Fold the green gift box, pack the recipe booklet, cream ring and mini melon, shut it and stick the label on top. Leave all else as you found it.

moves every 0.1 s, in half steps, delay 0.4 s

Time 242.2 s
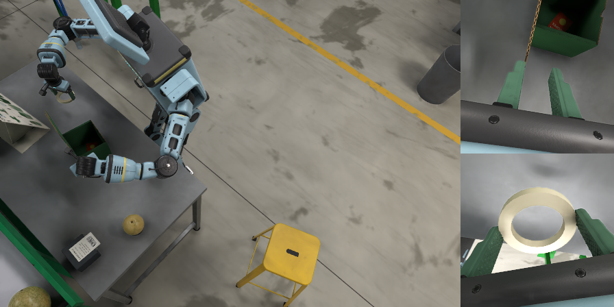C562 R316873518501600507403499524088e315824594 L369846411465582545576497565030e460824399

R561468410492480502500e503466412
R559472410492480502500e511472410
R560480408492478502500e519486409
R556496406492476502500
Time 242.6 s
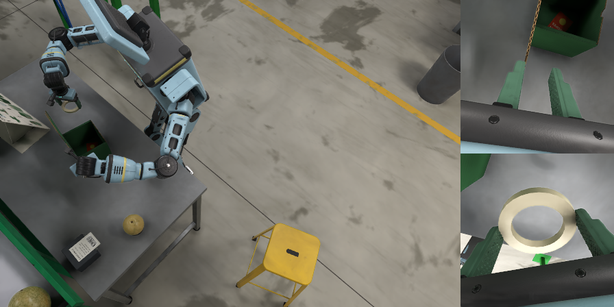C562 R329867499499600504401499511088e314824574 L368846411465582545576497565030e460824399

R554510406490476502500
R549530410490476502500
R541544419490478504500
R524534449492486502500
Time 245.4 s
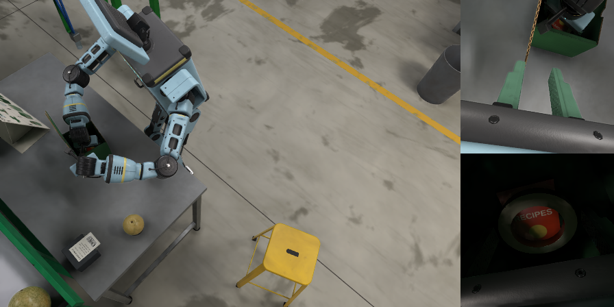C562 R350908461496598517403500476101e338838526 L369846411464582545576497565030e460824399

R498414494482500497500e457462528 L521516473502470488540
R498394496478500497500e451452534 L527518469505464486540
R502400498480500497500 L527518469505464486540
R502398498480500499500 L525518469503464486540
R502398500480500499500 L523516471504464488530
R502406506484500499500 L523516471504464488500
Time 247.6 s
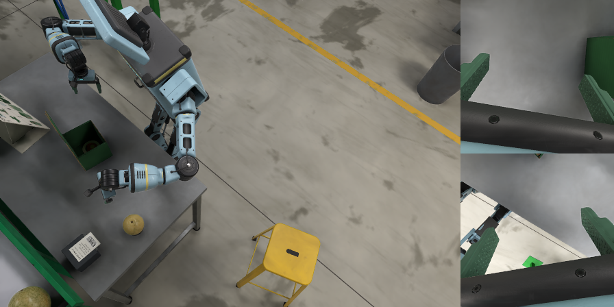C562 R357841509499600494400498490101e312803572 L391861385464592514461471587110e484823398

L525516475506462488500
L525516477506464488500
L525514477506464490500
L525514475506464490500
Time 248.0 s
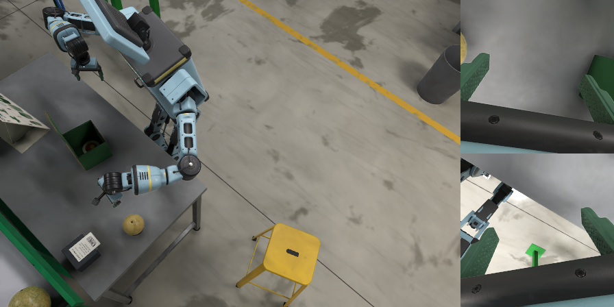C562 R357837522499600499400499493101e312800582 L396864380467594509437471572110e486823398

L525514475506464488500e504492498
L525516475504464488500
L527516473504464488500
L529514473504464488500
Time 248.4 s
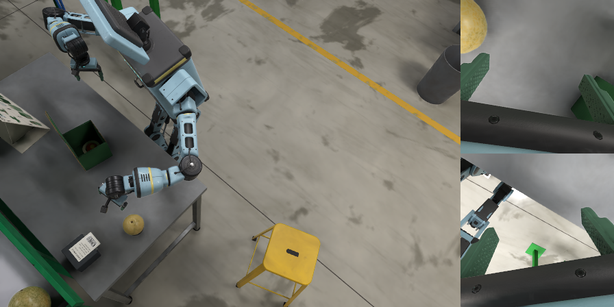C562 R357837522500600500400500493101e312800582 L401867375473596506417474549110e487823399

L529518473504462488500
L527518471502464488500
L529516471502464488500
L529516471503464486500
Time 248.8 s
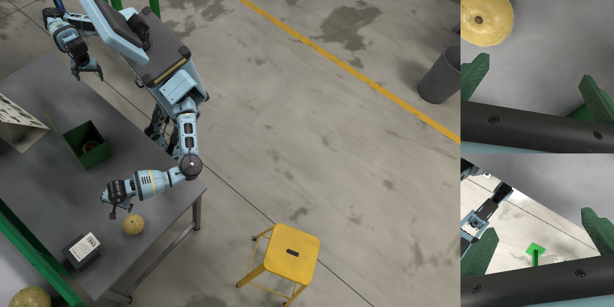C562 R357837522500600500400500493101e312800582 L406870369480598503405480524110e488822398

L529518471501464486500
L529518469501464486500
L531516469501466486500
L519510481500478492500
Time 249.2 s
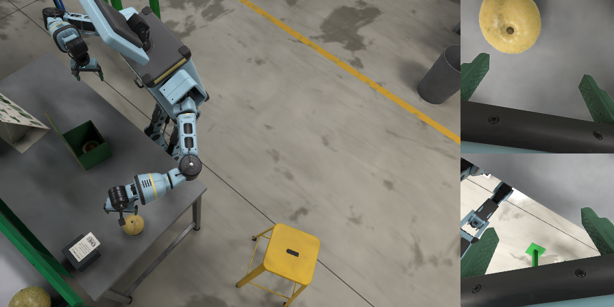C562 R357837522500600500400500493101e312800582 L412874363487599501401487500110e487822398

hold
hold
hold
hold
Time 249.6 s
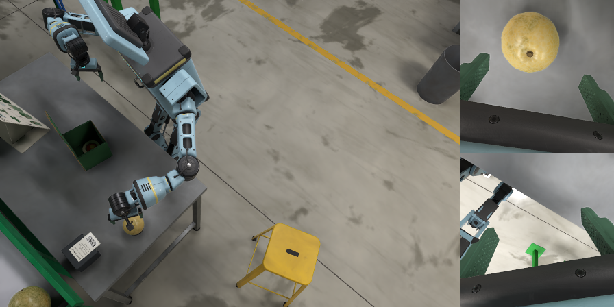C562 R357837522500600500400500493101e312800582 L418877357498600500404498473110e484823398

hold
hold
L502498500
hold
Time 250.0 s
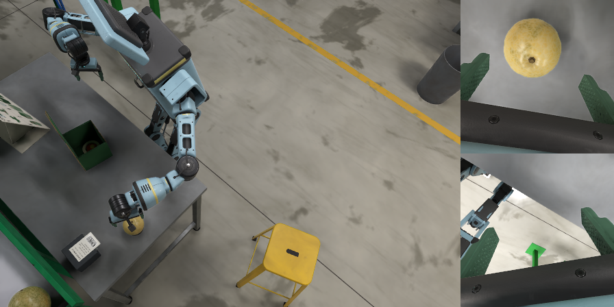C562 R357837522500600500400500493101e312800582 L420878355500600500406500467110e484823398

L500500500
hold
L500506500
L506540504
L512576506
L510584504
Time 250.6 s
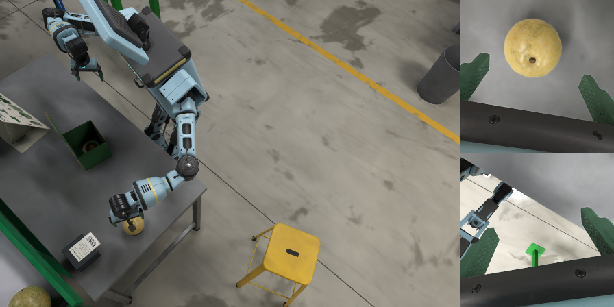C562 R357837522500600500400500493101e312800582 L420878355500600500406500467110e484823398

L504574500e496518506
L500566500
L500560500498500500500
L500542502
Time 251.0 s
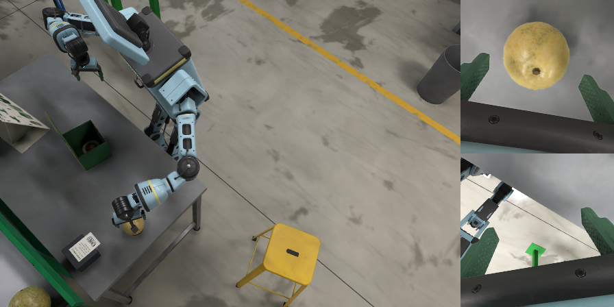C562 R357837522500600500400500493101e312800582 L421886356500600500406500467110e485826399

hold
hold
L502498500500500500496
hold
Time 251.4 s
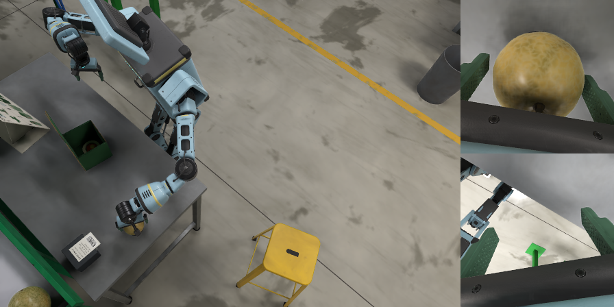C562 R357837522500600500400500493101e312800582 L422901356500600500406500467110e483831400

L500500500500500500496
hold
L500500500500500500496
hold
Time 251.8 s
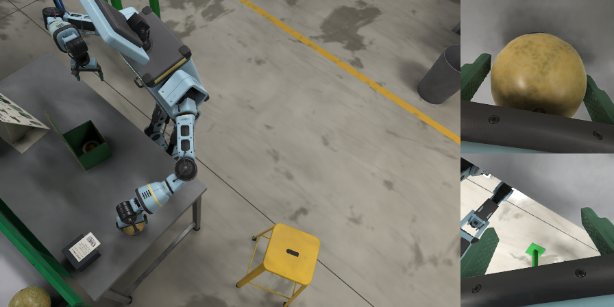C562 R357837522500600500400500493101e312800582 L422903357500600500406500467106e483831400

L500500500500500500496
hold
hold
hold
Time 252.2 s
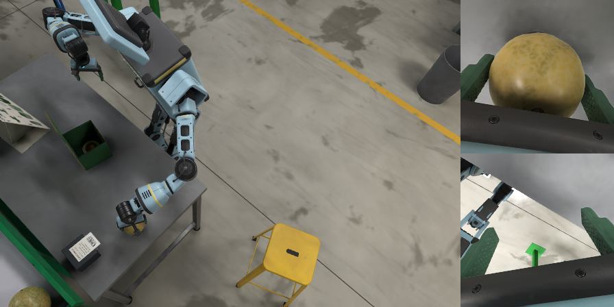C562 R357837522500600500400500493101e312800582 L422903357500600500406500467100e483831400

L500466500500504500500
L498434504500508500500
L492420510498518502500
L487426522498530502500
L483434531498536502500
L478438539498536504500
L474446547498536502500
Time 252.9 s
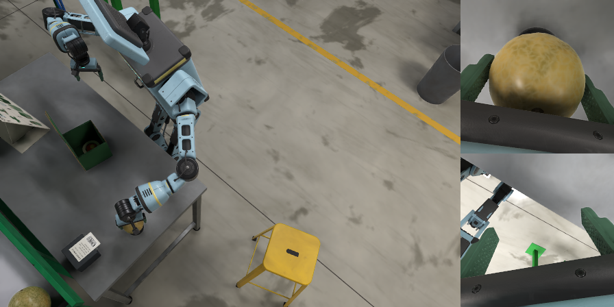C562 R357837522500600500400500493101e312800582 L421894357500600499404500471100e485829400

L468450557498538502500
L463456567498538502500e496486496
L461458573498536502500e490488496
L457462578498536502500e482494495
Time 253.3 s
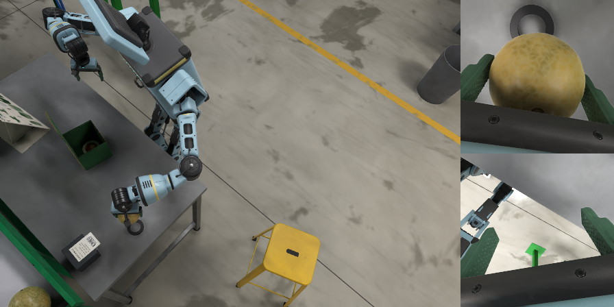C562 R357837522500600500400500493101e312800582 L418881364497600498400497497100e488824399

L453466582498536502500e472498497
L451470586498538500500e462502497
L451470586498538500500e456502496
L451476588498536500500e450504496
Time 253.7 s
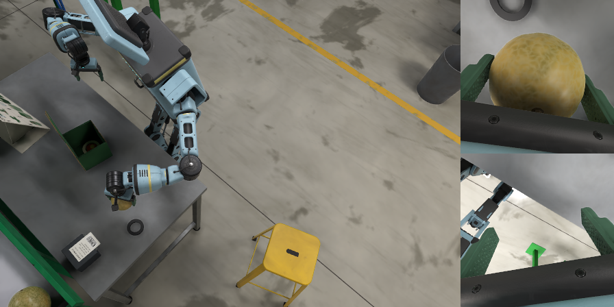C562 R357837522500600500400500493101e312800582 L410872379496600497403497525100e487822398

L449472586498536502500e446502498
L449474584498536502500e440502502
L449476582498538500500e434502503
L449478582498538500500e430500507
